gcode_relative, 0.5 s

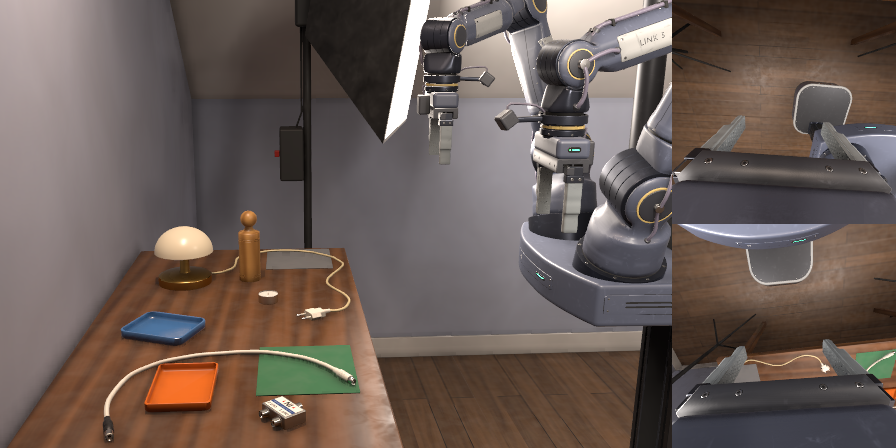R 377 3 280, 0 0 -100, 0 100 0, 110. L 261 361 240, 0 0 -100, 0 -100 0, 110. Base. Camera 631 1415 490, -3 -97 -24, -100 4 0

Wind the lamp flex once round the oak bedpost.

T1 G91 G1 X-1.0 Y-0.9 Z0.3 A0.2 B0.0 C0.0 S110.0
T2 G91 G1 X-0.9 Y-0.9 Z0.5 A0.2 B-0.1 C0.0 S110.0
M100 (base) 38.7 48.5 0.5
